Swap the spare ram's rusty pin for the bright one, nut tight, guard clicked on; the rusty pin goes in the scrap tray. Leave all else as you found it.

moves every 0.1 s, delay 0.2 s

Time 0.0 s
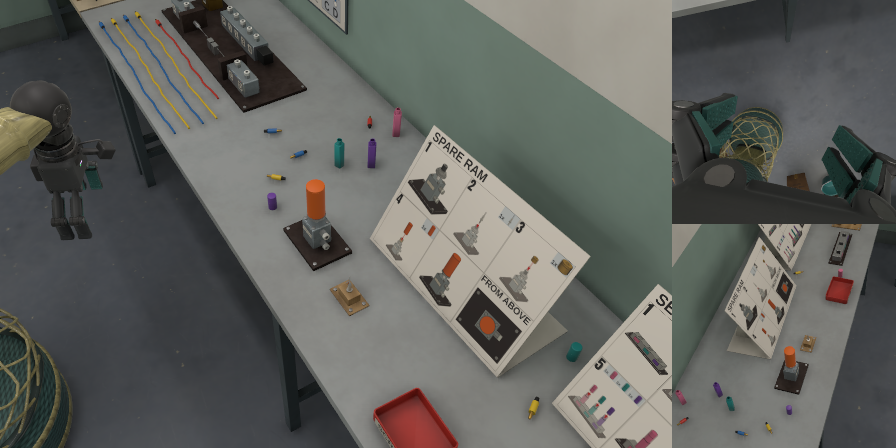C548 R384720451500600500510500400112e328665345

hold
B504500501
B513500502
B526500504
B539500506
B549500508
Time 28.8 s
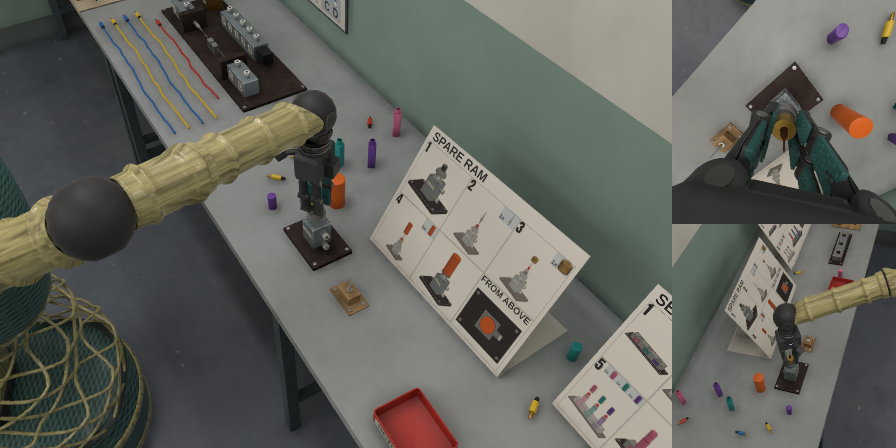C548 R487754492500600500533500594025e416670398

R500500501501446500500
R500500501500447500500
R500499501500447500500
R500499501501446500500
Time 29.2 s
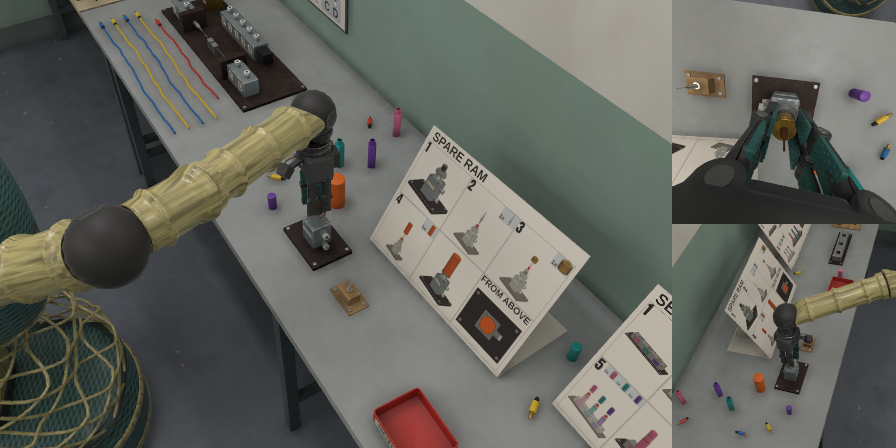C548 R487754492500600500446501584025e422680392

R500499500501447500500
R500499500500446500500
R500499501500447500500
R500499501500447500500
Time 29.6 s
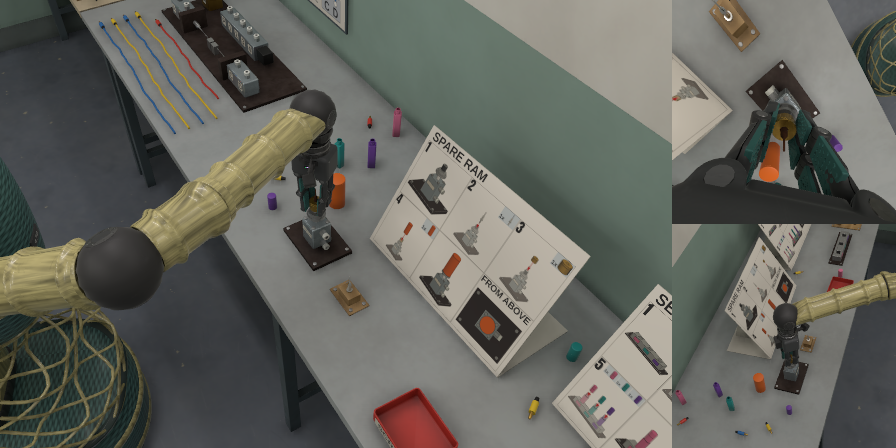C548 R487753492500600500404500529025e424686390

R500499501500447500500
R501499501500447500500
R501499501500447500500
R501499501500447500500
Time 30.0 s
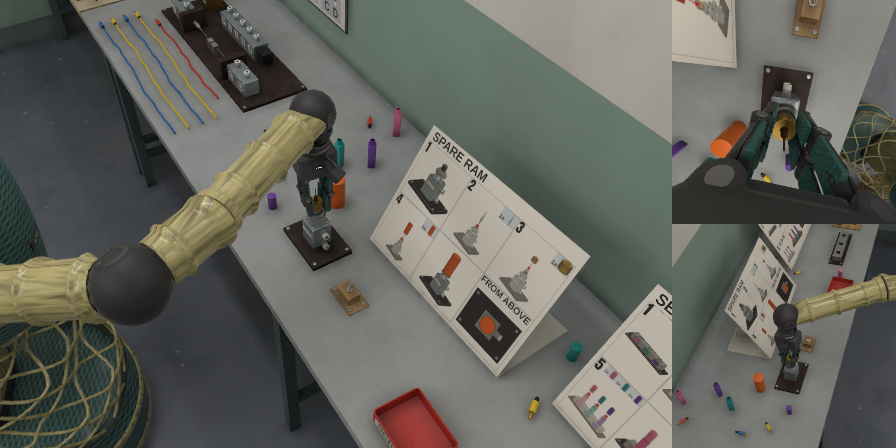C548 R487753492500600500413500452025e427692388

R501499501500447500500
R501499501500448500500
R501499501500449500500
R501499501500449500500
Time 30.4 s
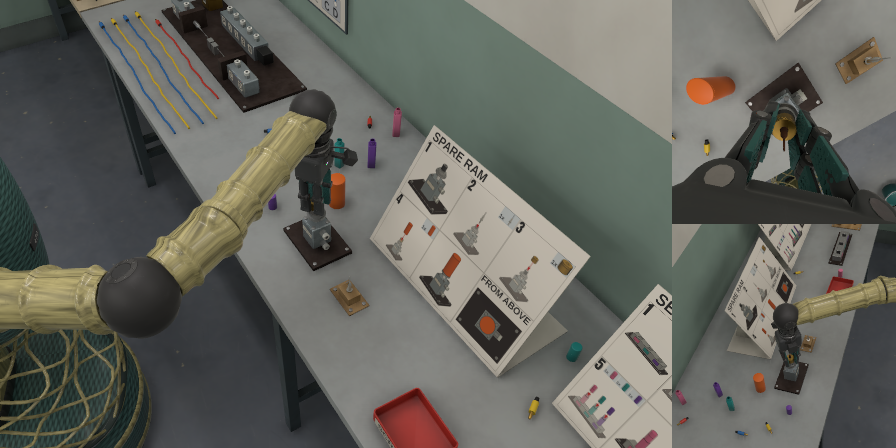C548 R487753492500600500475500403025e429698387

R501499501500449500500
R501498501501454500500
R501499501501473500500
hold
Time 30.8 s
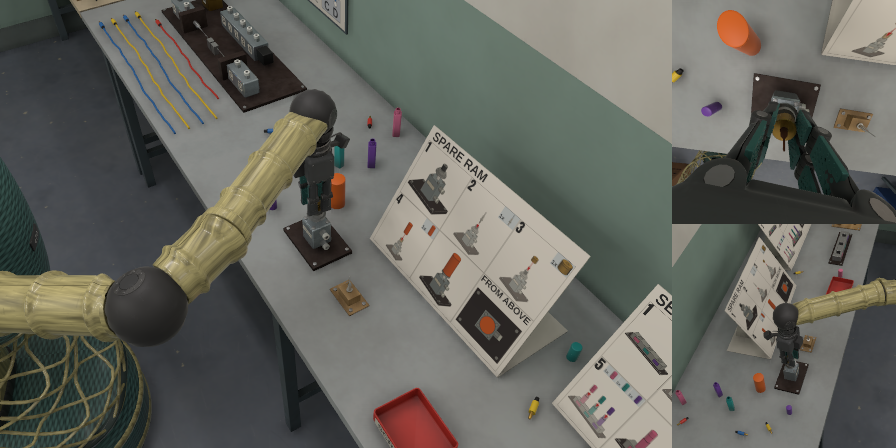C548 R487753492500600499557500418025e431703386

hold
R500500500500500500500
hold
hold
hold
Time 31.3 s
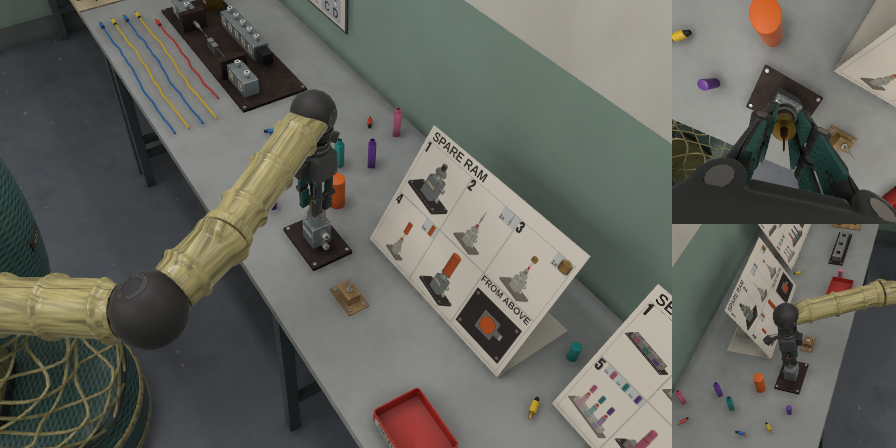C548 R487753492500600500569500428025e431704386

hold
R500499501500501500513
R500499501500503500500
R500499501500509500500
R500499501500516500500
R500499501500530500500
R500500500500544499500
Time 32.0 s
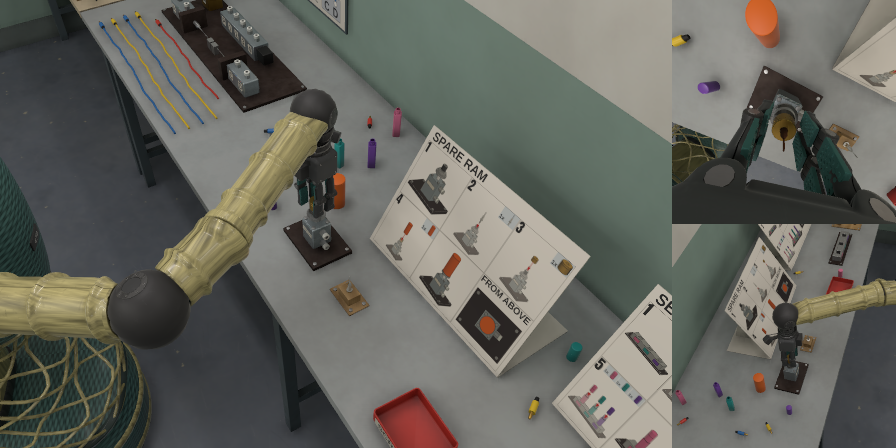C548 R487753492500600500564500423038e431703386

R500500500500551499500
R500500500500552500500
R500499500500552500500
R500499500500553500500
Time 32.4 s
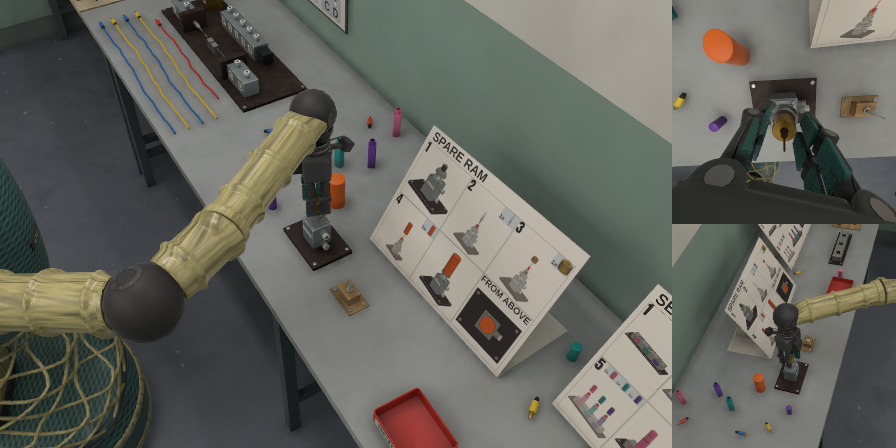C548 R487753492500600500511500401038e429699387

R499499500500553500500
R499500500500553500500
R500500500500553500500
R500499500500552500500
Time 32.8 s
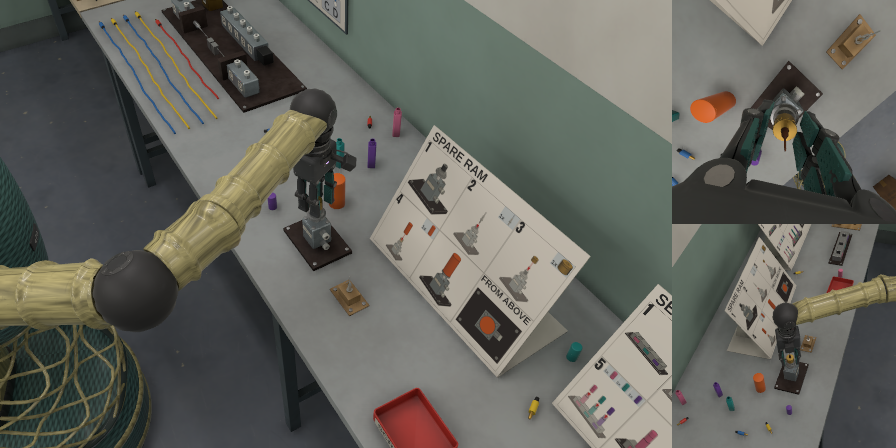C548 R487753492500600500436500423038e427694388

R500500501500553500500
R500500501500553500500
R500500500500553500500
R500499500500553499500
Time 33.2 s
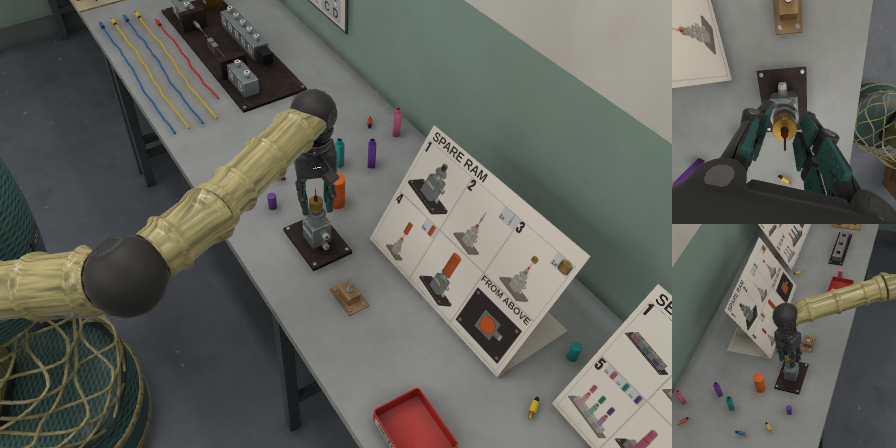C548 R487753492500600500400500492038e425687390

R499499500500553500500
R499499500500553500500
R500500500500553500500
R500500500500554500500
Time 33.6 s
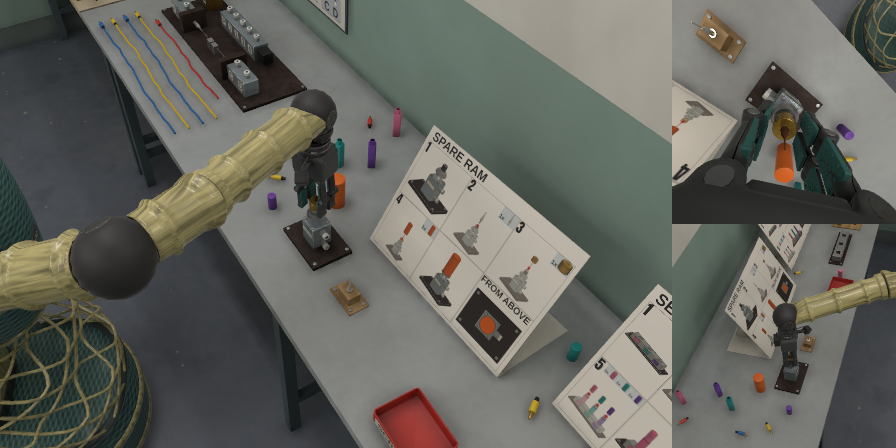C548 R487753492500600500425500566038e422680392

R500499500500553500500
R500499500500553500500
R500499500500553499500
R499500501500553500500
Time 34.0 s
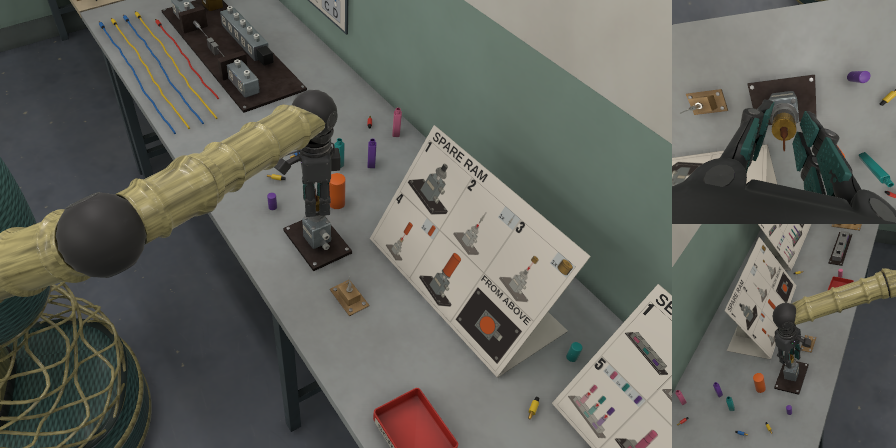C548 R487754492500600500496500600038e418673396

R499499501500553500500
R500499500500550500500
R500500500500533500500
R500500500500512500500
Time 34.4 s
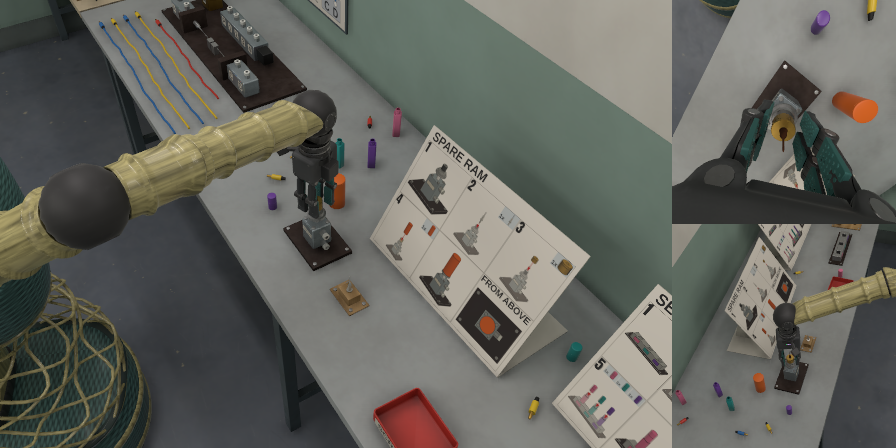C548 R487754492500600500569500572038e413664402

R500500500
hold
hold
hold
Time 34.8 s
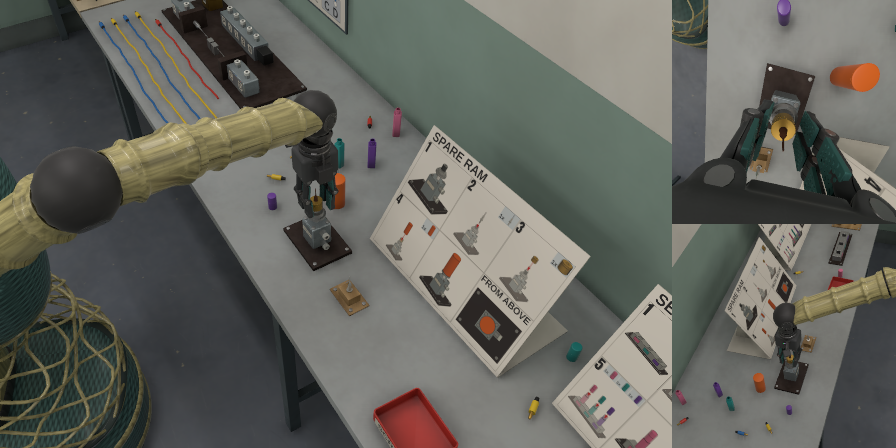C548 R487754492500600500587500549038e411661405

R500500500500500500481
hold
hold
hold
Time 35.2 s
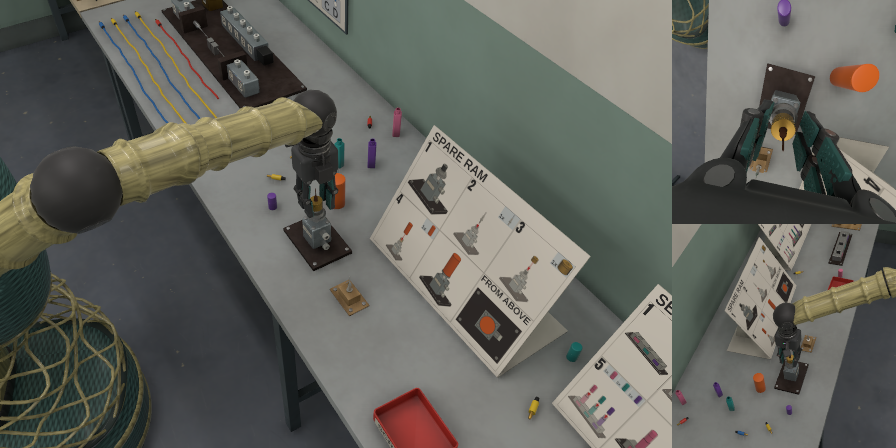C548 R487753492500600500587500549037e411661405

R500500500500496500500
R500500500500489500493
R500500500500477500504
R500500501500462500500
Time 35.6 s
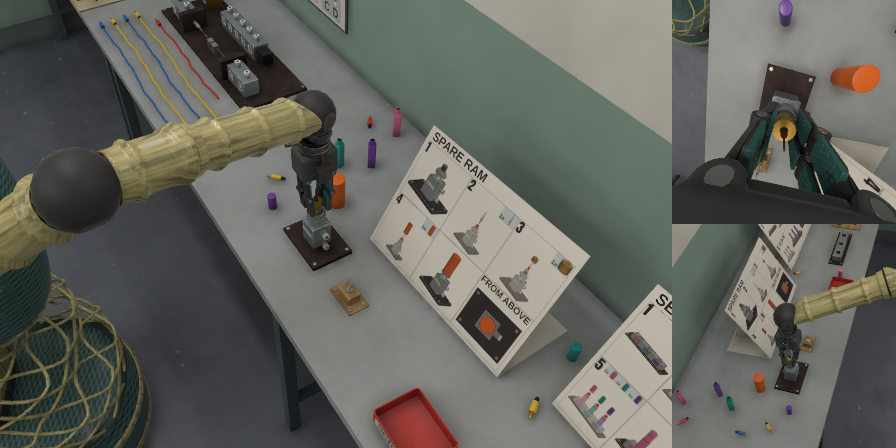C548 R487753492500600500586500551025e411661405

R500500501500451500500
R500500501500447500500
R500500501500446500500
R500499501500447500500
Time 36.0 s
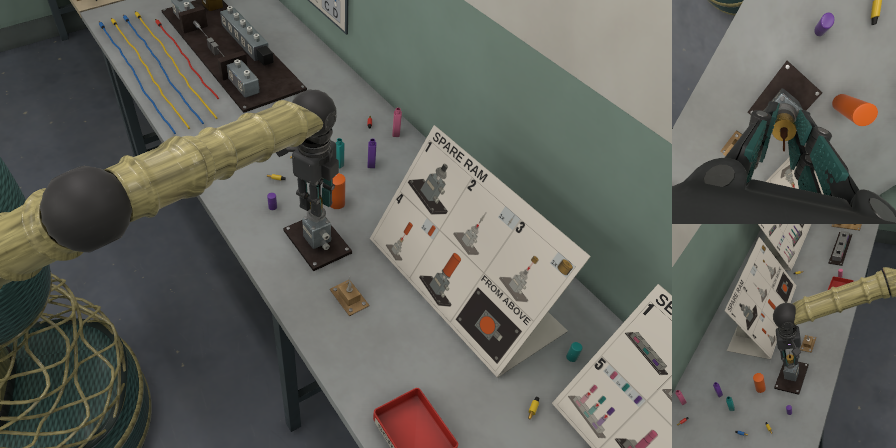C548 R487753492500600500540500592025e416669398

R500499501500447500500
R500499501500446500500
R500499501501447500500
R500499501501447500500
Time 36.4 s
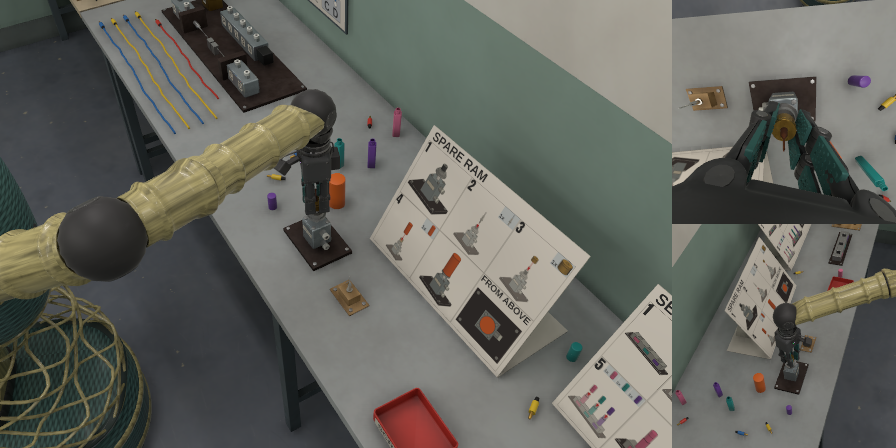C548 R487753492500600499471500596025e420676394

R500499501500447500500
R500499501500446500500
R500499501501446500500
R500499501501447500500
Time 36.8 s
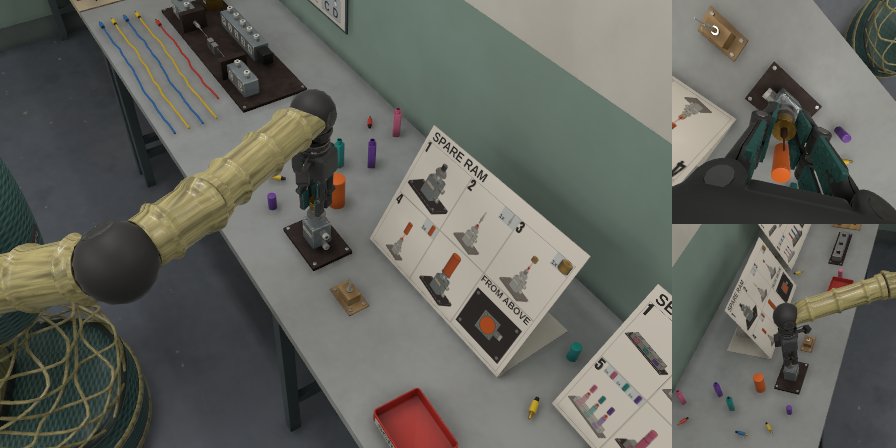C548 R487753492500600499411500546025e423683391

R500499501500447500500
R500499501500447500500
R500499501501447500500
R500499501500447500500
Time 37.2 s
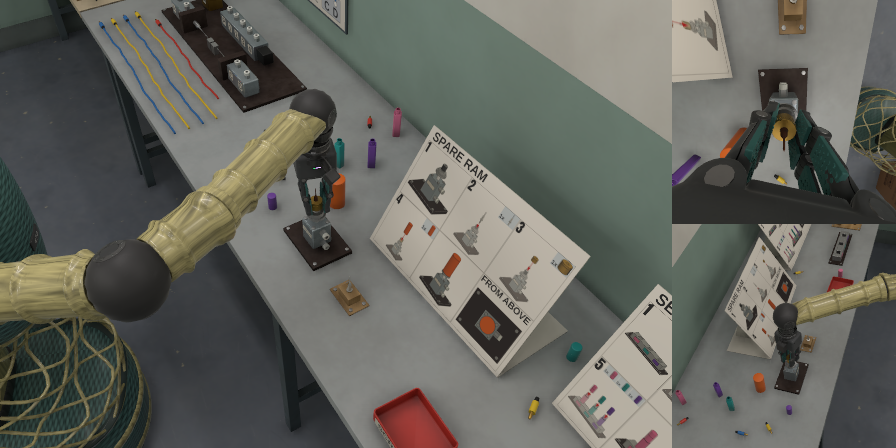C548 R487753492500600499405500468025e426690389

R500499501500447500500
R500499501500447500500
R500499501500447500500
R500499501500448500500
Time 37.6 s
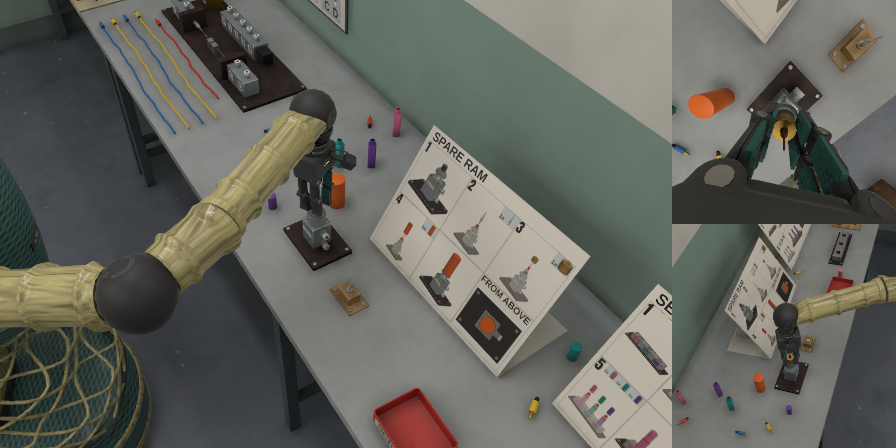C548 R487753492500600500457500410025e428696387

R500498501500450500500
R500498501500449500500
R500498501500456500500
R500498501500475500500
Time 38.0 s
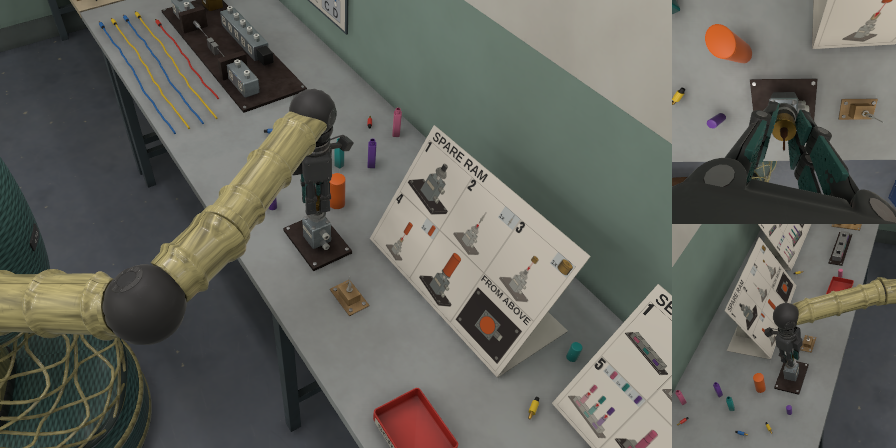C548 R487753492500600500534500406025e430701386

hold
hold
R500500500500500500500
hold
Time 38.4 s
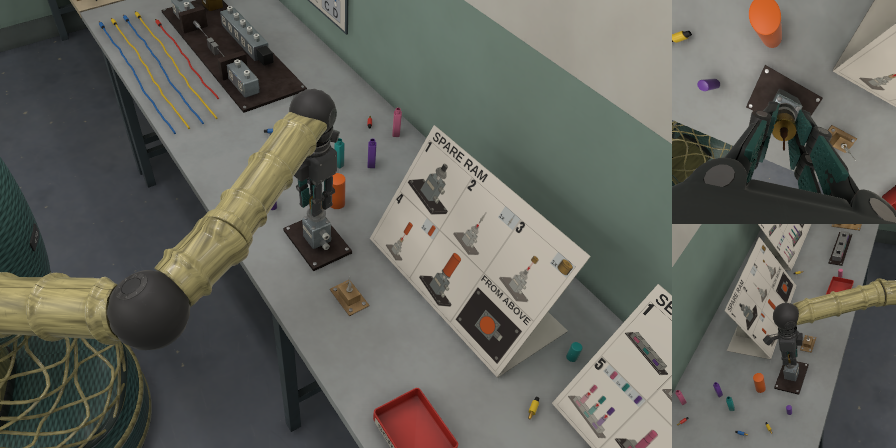C548 R487753492500600500569500428025e431704386

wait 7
R500499501500501500513
R500499501500503500500
R500498501500509500500
R500499501500516500500
R500500500500530500500
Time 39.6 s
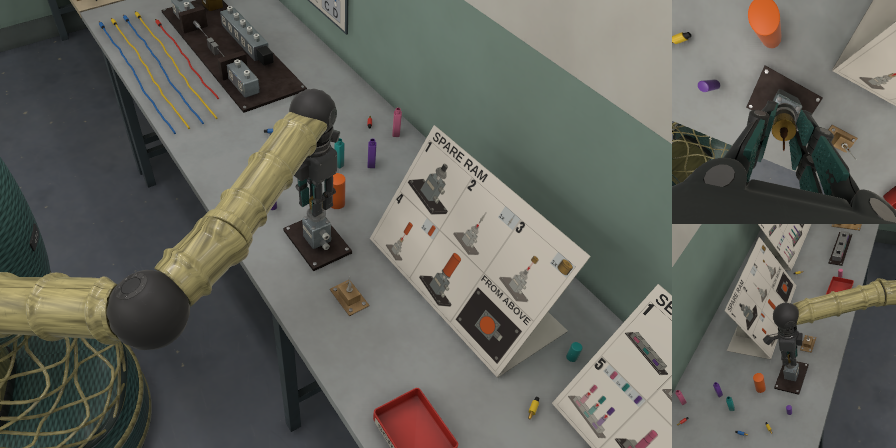C548 R487753492500600500568500426037e430703386

R500500500500543500500
R500499500500550500500
R500500500500552500500
R500499500500553500500
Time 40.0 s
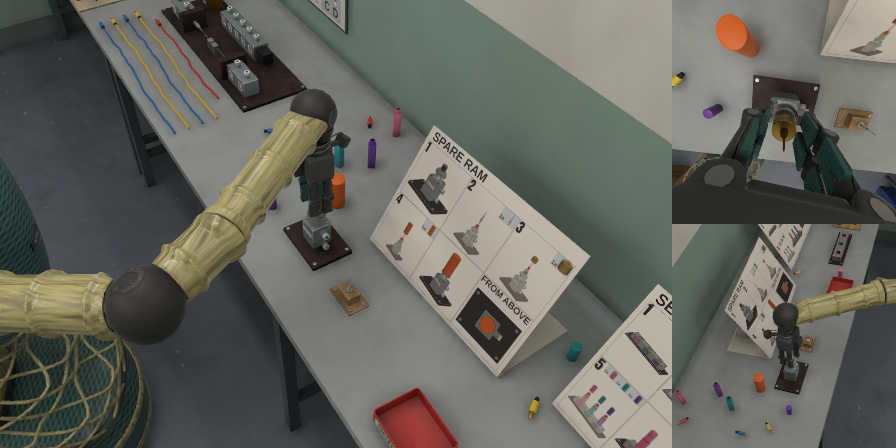C548 R487753492500600500530500405038e430700386

R499500500500553500500
R499499500500553500500
R500499500500553500500
R500500500500554500500
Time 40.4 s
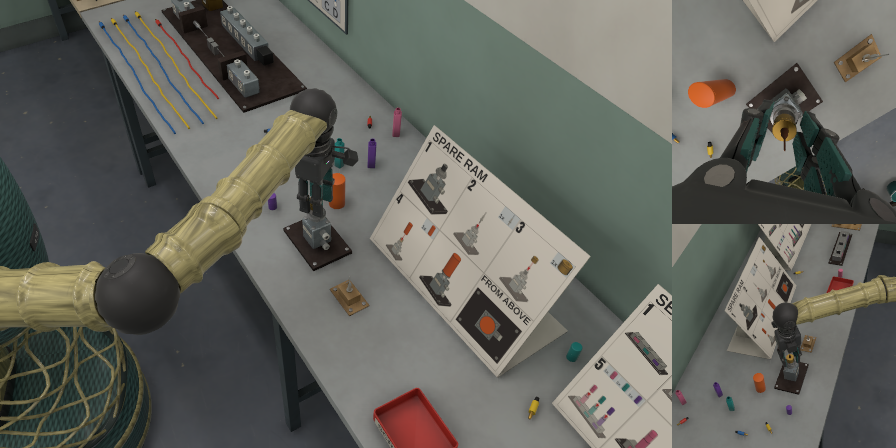C548 R487753492500600500453500412038e428695387

R500500500500553500500
R500500500500552500500
R500499500500553500500
R499499500500553500500
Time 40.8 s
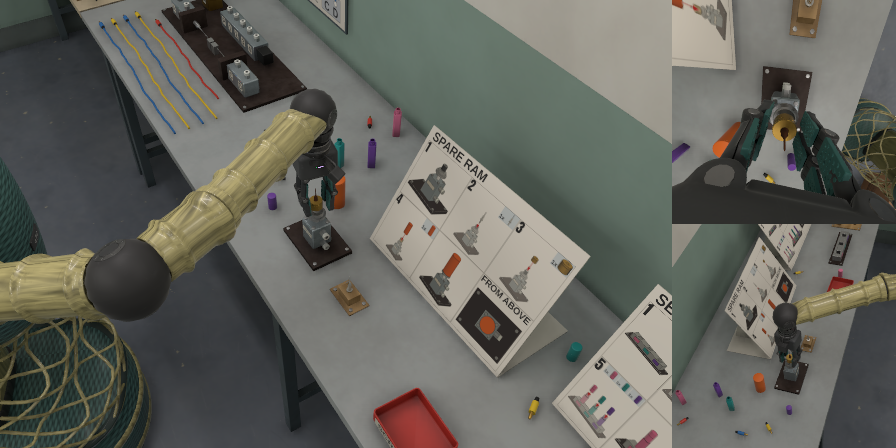C548 R487753492500600500404500473038e425689389

R500499501500553500500
R500500501500553500500
R500500500500553500500
R499499499500553500500
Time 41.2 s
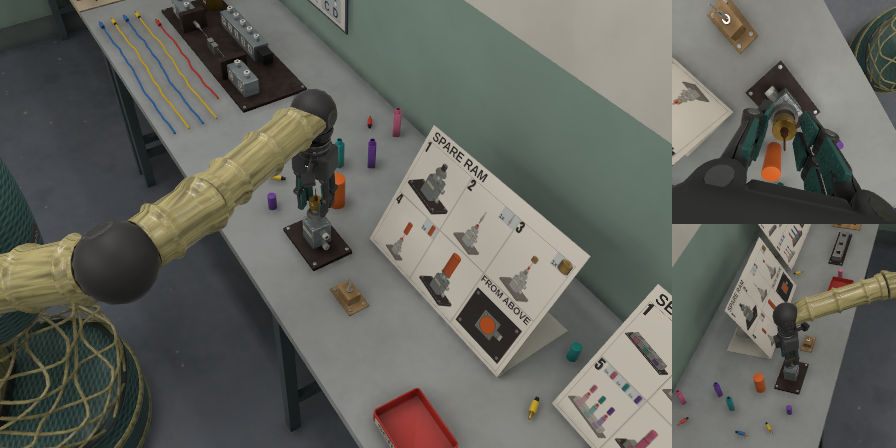C548 R487753492500600500414500551038e422682392

R499499500500552500500
R500500501500553500500
R500500501500553500500
R500499500500553500500
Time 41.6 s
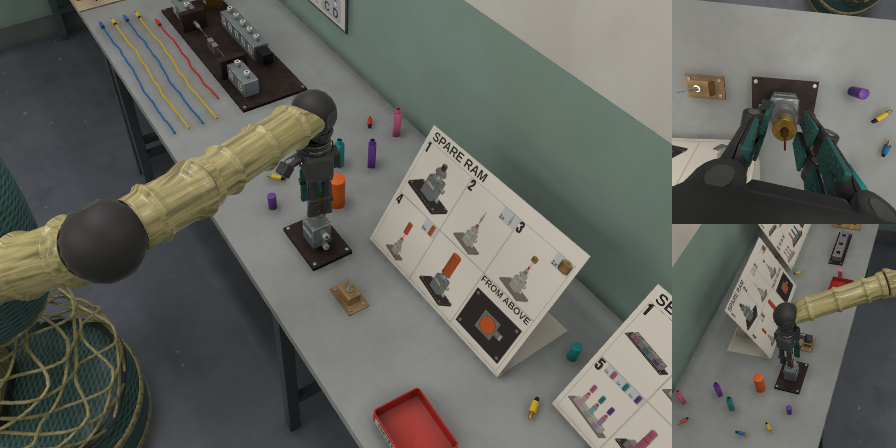C548 R487753492500600500476500597038e419674395

R499499500500553500500
R500499500499553500500
R500499501499550500500
R500500500500533500500
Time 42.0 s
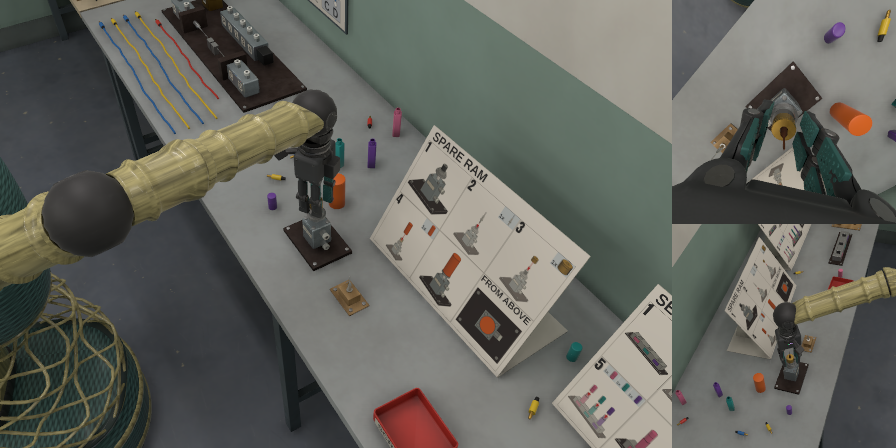C548 R487753492500600500554500584038e414666400

R500500500500513499500
hold
hold
hold
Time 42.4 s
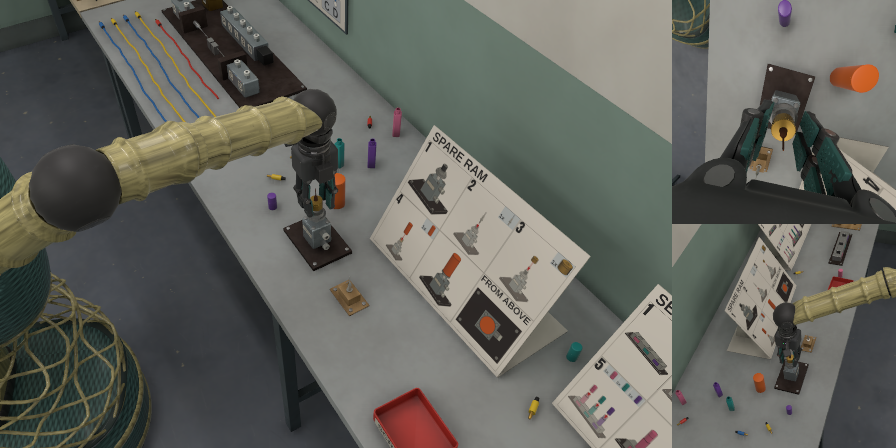C548 R487753492500600500587500548038e411661405

hold
R500500500500499500481
hold
hold
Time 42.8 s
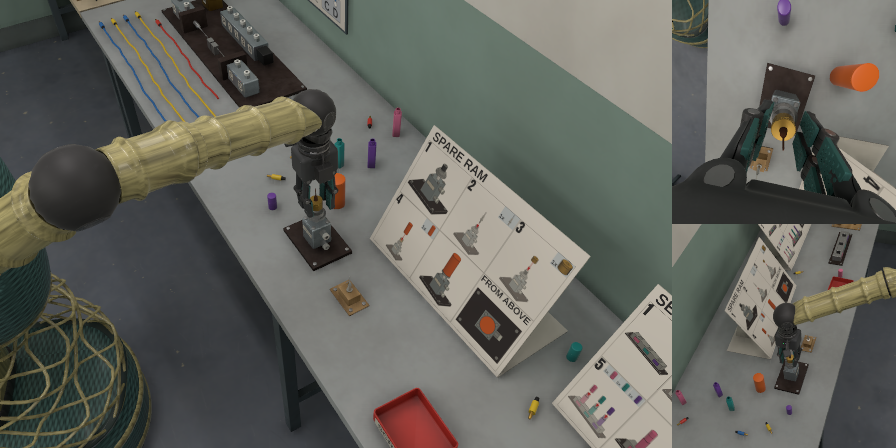C548 R487753492500600500587500549038e411661406

hold
hold
R500499500500500500493
R500499500500497500504
R500499501500490500500
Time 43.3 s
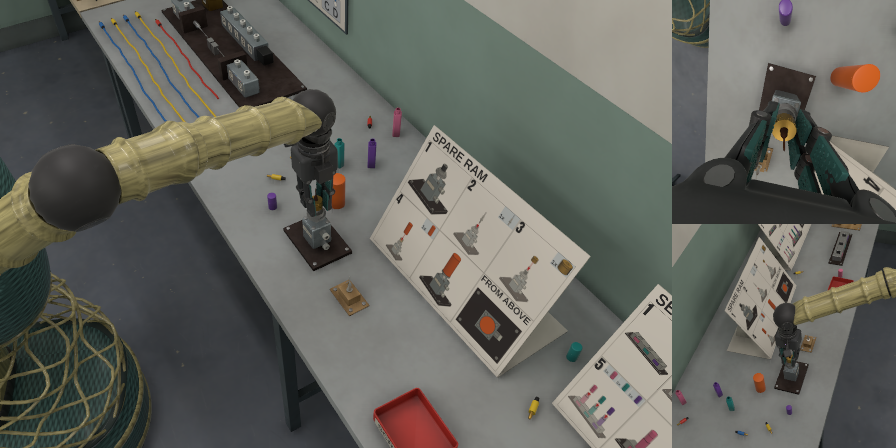C548 R487753492500600500587500549025e411661405

R500499501500477500500
R500499501500461500500
R500499501500450500500
R500499500500447500500
